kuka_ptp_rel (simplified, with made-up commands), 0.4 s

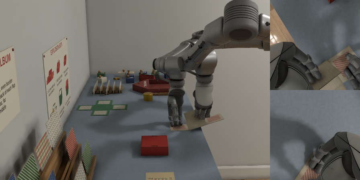R joints 78 42 -78 83 -91 79 -36, 613 -39 27, -3 64 -77, 3 -77 -64, 20, tips 16 32 134, 25 70 136, 7 67 135, -11 70 131. L joints 107 41 -111 102 -68 50 -18, 523 -22 80, 3 -70 -71, 4 -71 70, 24, tips 15 -30 135, 25 -69 135, 6 -71 135, -11 -70 131. Torso joints 627. Base. Camera 737 1537 591, 2 -97 -26, -100 -2 -3

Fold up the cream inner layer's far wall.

R: PTP_REL {A1 0.01, A2 0.02, A3 0.00, A4 0.06, A5 -0.01, A6 0.00, A7 0.04}
R: GRIP(30.3)
R: SET_middle({middle_x -0.8, middle_y 1.3, middle_z 0.1})
L: PTP_REL {A1 -1.62, A2 -4.00, A3 -0.26, A4 -2.44, A5 -1.38, A6 -1.45, A7 1.90}
L: GRIP(21.2)
L: SET_index({index_x 0.0, index_y -1.0, index_z 0.0})
L: SET_middle({middle_x 0.4, middle_y 1.0, middle_z 0.2})
